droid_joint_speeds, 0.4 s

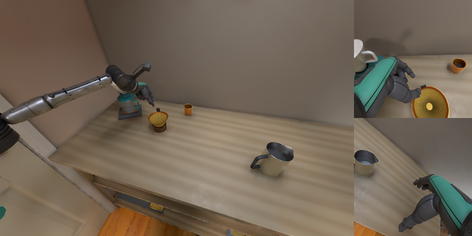R joints 54 132 -46 129 112 -43 8, 364 -432 232, 0 0 -100, 100 0 0, 96, tips 15 -12 123, 21 106 124, 4 106 125, -13 107 122, -28 104 102. L joints 83 63 -75 92 66 -55 66, 632 296 136, 13 -39 -91, -91 -40 5, 17, tips 15 -25 125, 15 -70 126, 6 -44 74, -10 -40 66, -21 -39 60. Torso joints 237. Base. Head 15 33. Camera 144 24 479, 73 23 -64, 26 -96 -4

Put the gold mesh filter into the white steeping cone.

[0.00, 0.00, 0.00, 0.00, 0.00, 0.00, 0.00, 0.00, 0.000, 0.000, 0.000, 0.000, 0.000, 0.000, 0.000, 0.000, 0.000, 0.000, 0.000, 0.000, 0.000, 0.000, 0.000, -0.02, -0.01, -0.01, 0.01, -0.03, 0.02, 0.02, 0.82, 0.000, 0.000, 0.000, 0.000, 0.000, 0.000, 0.000, 0.000, 0.000, 0.000, 0.000, 0.000, 0.000, 0.000, 0.000, 0.000, 0.000, 0.000, 0.000, 0.00, 0.00]
